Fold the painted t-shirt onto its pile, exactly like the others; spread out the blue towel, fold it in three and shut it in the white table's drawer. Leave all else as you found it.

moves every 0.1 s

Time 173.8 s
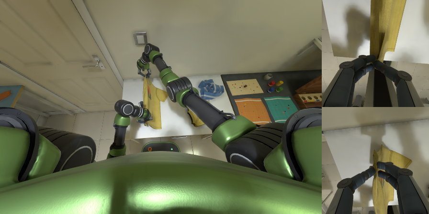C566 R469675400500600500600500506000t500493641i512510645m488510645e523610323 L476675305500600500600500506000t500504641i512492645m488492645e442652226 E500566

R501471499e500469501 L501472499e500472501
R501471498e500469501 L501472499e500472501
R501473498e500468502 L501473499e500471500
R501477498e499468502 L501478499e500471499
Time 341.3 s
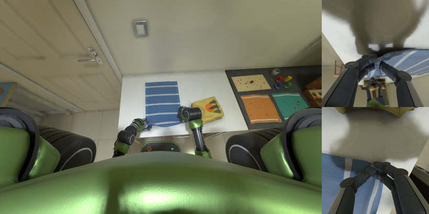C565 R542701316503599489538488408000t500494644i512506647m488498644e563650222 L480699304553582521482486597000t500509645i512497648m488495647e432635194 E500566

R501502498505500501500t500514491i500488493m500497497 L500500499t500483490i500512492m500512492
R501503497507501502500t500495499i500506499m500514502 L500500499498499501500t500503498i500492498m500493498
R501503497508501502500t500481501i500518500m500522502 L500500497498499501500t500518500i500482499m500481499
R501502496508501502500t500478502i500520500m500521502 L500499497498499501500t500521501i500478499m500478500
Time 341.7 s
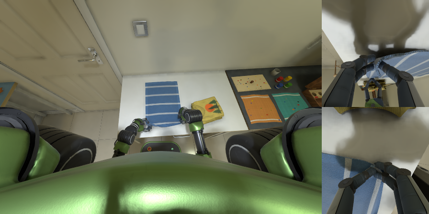C565 R542701315501600495538495407000t500490643i512511646m488505644e563648217 L480699304553583520481488598005t500512644i512490646m488489646e431635195 E500566

R501501496508501502500t500477502i500520500m500527502 L500499496498500501500t500519501i500480500m500481500
R500501495507501501500t500481502i500515500m500525503 L501500495497500503500t500508500i500489500m500491500
R500502495505501501500t500485501i500507500m500524502 L501500494496500506500t500501500m500498500
R501503494504501501500i500499500m500519502 L502500493495500508500i500500501
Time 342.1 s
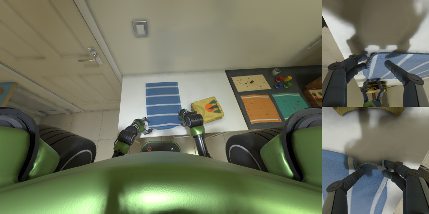C565 R542701314500600503537503407043t500468645i512531646m488525645e564646212 L480699302550585518482490598040t500530645i512472646m488472646e428635196 E500566

R501503494t500505499i500495500m500501502 L501500493495499509500
R501504493503501500500t500519496i500487498m500488500 L501500491495499509500
R501504493t500530491i500481495m500479496 L501500490495499509500
R501504493503501500500t500500501i500500501m500501502 L501500490495499509500
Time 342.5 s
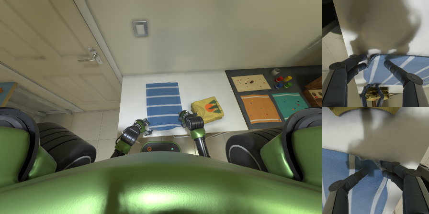C565 R542701313499600506536505407021t500482642i512520644m488519644e565644209 L480699299542590513482494598038t500528645i512473647m488473646e419635201 E500566

R501503495503500501500t500491503 L501500490495499509500
R500502495t500486505m500514505 L501500489495499509500
R501503494501500500500m500515505 L502500488495500509500
R501503494i500504501m500515505 L502501487496501508500
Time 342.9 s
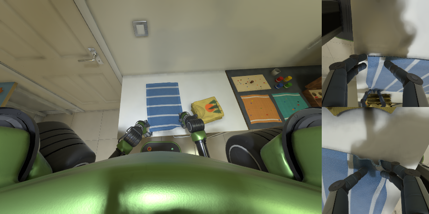C565 R542701311498600508535508407030t500474645i512523646m488518644e566642206 L480700296534594509481497598038t500528645i512473647m488473646e412636207 E500566

R501504494i500504501m500516505 L502501487496501508500
R501504494500500500500m500517504 L502501486496501508500
R501505494i500503500m500518503 L502501485495501508500
R501505494m500519503 L502501484495501508500
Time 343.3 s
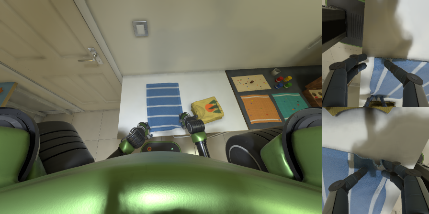C565 R542700310498600509535509407034t500473645i512526647m488521645e567642204 L481700291525597504482500598038t500528645i512473647m488473646e407637214 E500566

Ri500502500m500519503 L502501484496501508500
R501505495 L501501488497501506500
Rm500518504
Ri500500501
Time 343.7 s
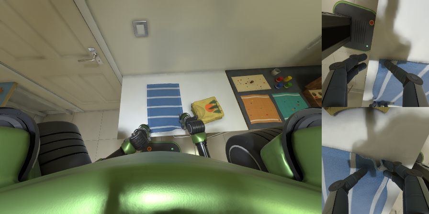C565 R542700309498600509535509407036t500473645i512528647m488525645e567641204 L481700287518598500483503599038t500528645i512473647m488473646e404638220 E500566

Ri500499500
Rm500517504
R501506498i500498500
hold
R501506498499500499500i500498500
R501507499497500499500m500517504
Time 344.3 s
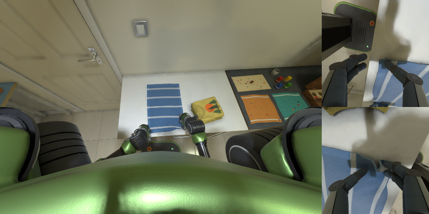C565 R542700309499600509535508407036t500473645i512527647m488525646e567641204 L481700287518598500483503599038t500528645i512473647m488473646e404638220 E500566

R501507500495500499500
R501507500493500499500i500498499
R501507499493500499500t500494500i500504499m500524502
R501507498t500485500i500515499m500534499
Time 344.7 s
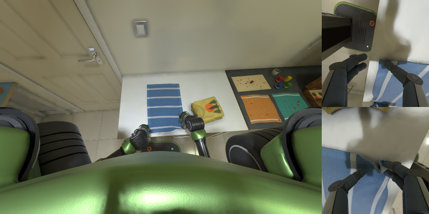C565 R542700310499600502535502406041t500471645i512528646m488529647e566643207 L481700287518598500483503599038t500528645i512473647m488473646e404638220 E500566

R502507496497499499500t500484500i500520499m500539497
R502507494i500519499m500536497
R503506494i500513499m500527497
R503505494m500520497
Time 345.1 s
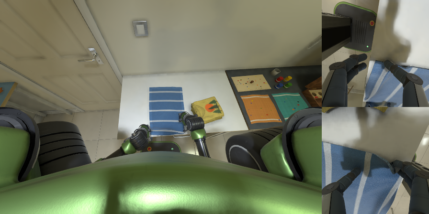C565 R543701309500600500535500406080t500457645i512550645m488560645e566644208 L481700287518598500483503599038t500528645i512473647m488473646e404638220 E500566

R502504494t500506500i500494501m500495501
R502504494t500515498i500483500m500480502
R502504494t500525495i500474499m500469501
R502504495t500525493i500475497m500468500
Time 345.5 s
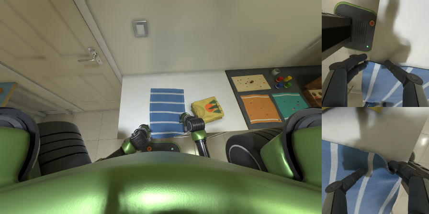C565 R543701307500600499535499406059t500470644i512538646m488554645e566643207 L481700287518598500483503599038t500528645i512473647m488473646e404638220 E500566

R501504497t500516496i500483498
R501504497t500505500 L501500501
R501504498t500499503i500497501
Rt500497504i500500502m500494501
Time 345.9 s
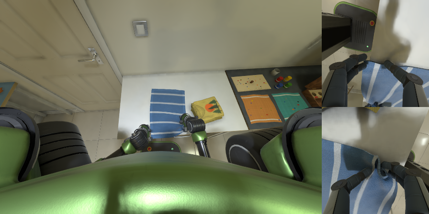C565 R544701306500600500536500407027t500483642i512522644m488533645e566642205 L481700287518598500483503599038t500528645i512473647m488473646e404639220 E500566

R501504499t500496503i500501502m500496501
hold
Rt500498501i500501501
Rt500498501m500498501
hold
Rt500498501i500502501m500499502
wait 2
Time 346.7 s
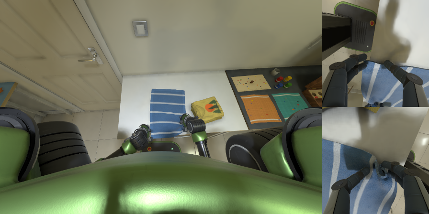C565 R544701306500600500535500407032t500479645i512523646m488532645e566642205 L481700287518598500483503599038t500528645i512473647m488473646e404639220 E500566

R501504500504500501500m500498501 L500498500
R501503499507500502500t500497500m500496501 L500496501
R501502498510500503500t500495501i500502500m500494501 L500492501500500501500
R501501499511500504500m500493501 L501489502
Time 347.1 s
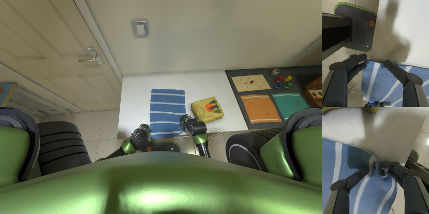C565 R544700305498600506536506407035t500476645i512524647m488532646e566640202 L481699287517598500483503599038t500528645i512473647m488473646e404639220 E500566

R501501499512500504500i500502500m500492501 L501484503500500502500
R501501500511500504500m500493501 L502482505500500502500
R501502500509501503500t500499500m500494501 L502481507500500503500
L503483509500501503500
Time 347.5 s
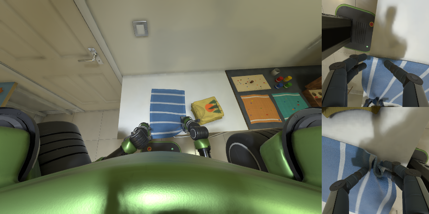C565 R544700305494599516535517408034t500474646i512525647m488524646e564636196 L481694288515599500483502599038t500528645i512473647m488473646e405640221 E500566

L508484515500501504500
Rm500501502 L513487522500502504500
R500503500 L521488533501502505500
Rm500503502 L528490543501502505500
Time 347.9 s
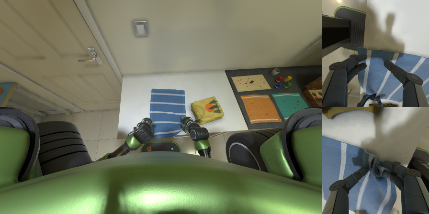C565 R544700305493598518534519408033t500473646i512525647m488521646e564635195 L485689296511599500485501599038t500528645i512473647m488473646e413644225 E500566

Rm500504502 L535490552501502505500
Rm500505501 L539491558501502505500
Rm500506501 L542491562501503505500
Rm500506501 L543493563501503505500
